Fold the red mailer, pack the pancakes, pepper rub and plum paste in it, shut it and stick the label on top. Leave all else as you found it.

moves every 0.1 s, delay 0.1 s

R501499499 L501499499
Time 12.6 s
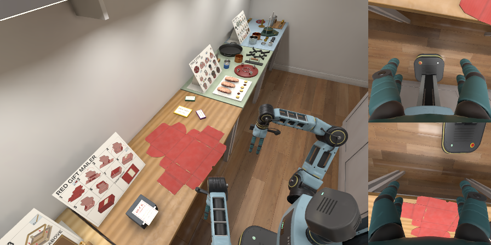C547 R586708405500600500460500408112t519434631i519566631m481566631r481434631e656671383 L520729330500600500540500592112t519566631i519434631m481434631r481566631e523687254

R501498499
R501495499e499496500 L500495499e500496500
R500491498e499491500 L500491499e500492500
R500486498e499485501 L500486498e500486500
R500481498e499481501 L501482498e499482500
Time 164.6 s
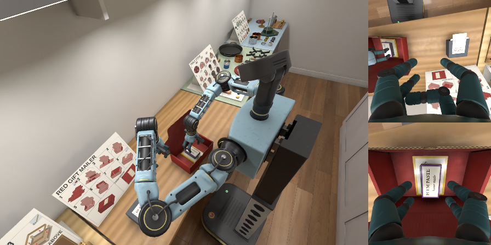C547 R498733426499600500435500424067t519459631i519542631m481541631r481459631e550649475 L457675364501600500437500423043t519528632i519469631m481472631r481473585e469640291

R541479529e537482532
R547484533e543485532
R550488535e548486531
R550488535e553487527
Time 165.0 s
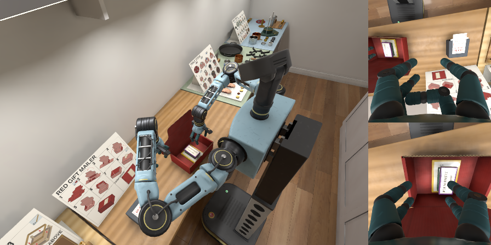C547 R512727436499600500435499424067t519459631i519542631m481541631r481459631e564643486 L458675364501600500437500423043t519528632i519469631m481472631r481473585e469640291

R550488535e557488524
R550488536e562490520
R550488536e565490515
R542491529e556496509
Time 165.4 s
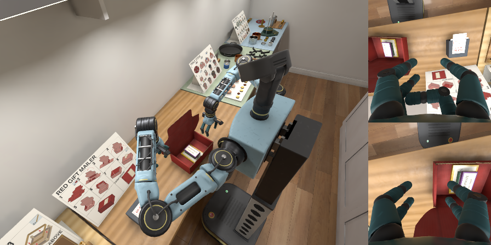C547 R529722449499600500435499424067t519459631i519542631m481541631r481459631e585639494 L457675364501600500437500423043t519528632i519469631m481472631r481473585e469640291

R526494517e534498504
R511498506
hold
hold
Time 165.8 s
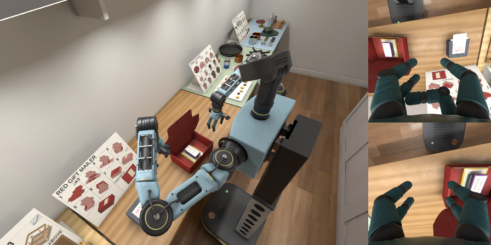C547 R536721453499600500435499424067t519459631i519542631m481541631r481459631e594639494 L458675364500600500437500423043t519528632i519469631m481472631r481473585e469640291

hold
hold
hold
R502500501
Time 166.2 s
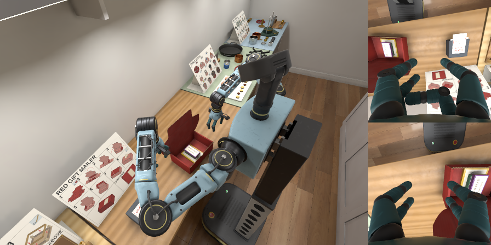C547 R536721453500600500435500424067t519459631i519542631m481541631r481459631e594639494 L458675364500600500437500423043t519528632i519469631m481472631r481473585e469640291

R502500501
hold
hold
hold
B496502499
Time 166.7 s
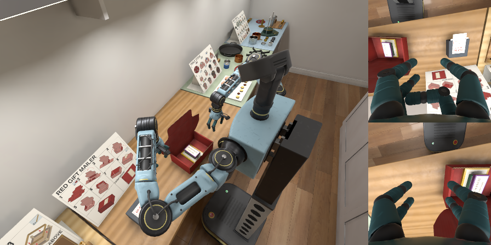C547 R536721453500600500435500424067t519459631i519542631m481541631r481459631e594639494 L458675364500600500437500423043t519528632i519469631m481472631r481473585e469640291

B485508496
B472515492
B462519489
B462519490
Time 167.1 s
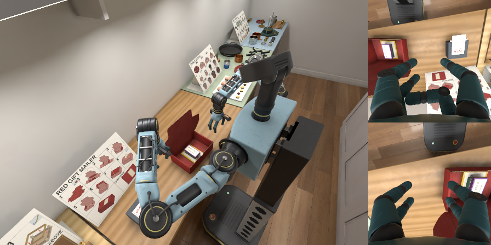C547 R540722447500600500434500425067t519459631i519542631m481541631r481459631e602639484 L461675360501600499435500424043t519528632i519469631m481472631r481473585e472640283

B470515492
B485508496
hold
hold
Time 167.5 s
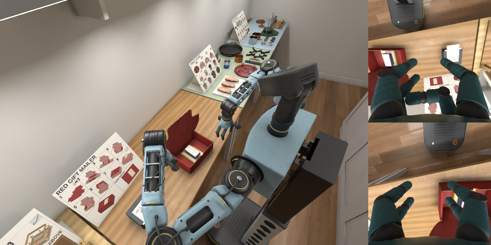C547 R548720434499600501432500426067t519459631i519542631m481541631r481459631e607639475 L467675347500600501434501425043t519528632i519469631m481472631r481473585e474640277

hold
hold
hold
hold
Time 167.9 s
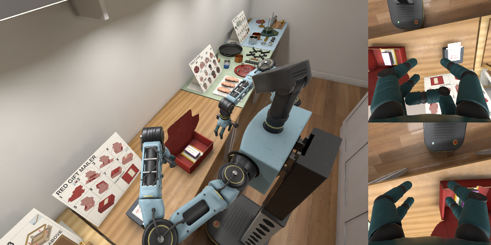C547 R546721437500600500432500426067t519459631i519542631m481541631r481459631e607639476 L465675351500600500434500425043t519528632i519469631m481472631r481473585e474640277

hold
hold
hold
hold
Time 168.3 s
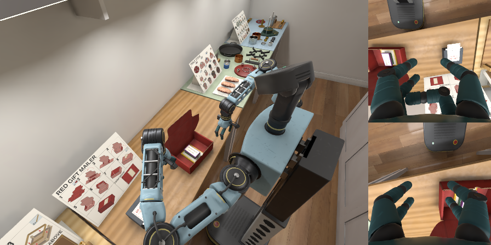C547 R546721437500600500432500426067t519459631i519542631m481541631r481459631e606639475 L465675350501600500434500425043t519528632i519469631m481472631r481473585e474640277

hold
R497484493500489500500t500505500i500495500m500495500r500505500
R491470488500478500500t500512500i500488500m500488500r500512500
R487458484500469500500t500512500i500488500m500488500r500513500
